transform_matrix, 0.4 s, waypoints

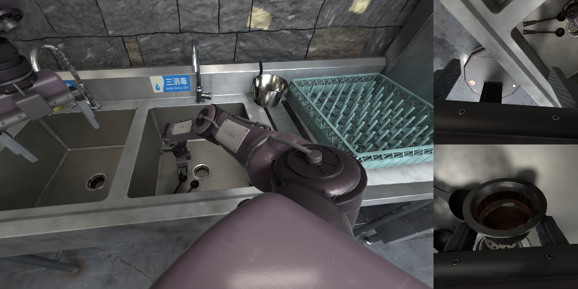R 570 -365 39, 0 0 -100, 76 -65 0, 65. L 509 -61 551, 0 0 -100, 0 -100 0, 110. Camera 106 -64 810, 42 -52 -74, -78 -63 0
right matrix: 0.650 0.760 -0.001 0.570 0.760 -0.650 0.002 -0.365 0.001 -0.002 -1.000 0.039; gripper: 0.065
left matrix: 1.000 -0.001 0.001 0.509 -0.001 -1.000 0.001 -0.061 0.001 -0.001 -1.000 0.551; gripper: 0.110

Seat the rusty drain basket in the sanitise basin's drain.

right matrix: 0.657 0.754 0.010 0.570 0.754 -0.657 0.002 -0.366 0.008 0.006 -1.000 0.059; gripper: 0.048
left matrix: 1.000 0.000 0.000 0.509 0.000 -1.000 0.002 -0.061 0.000 -0.002 -1.000 0.551
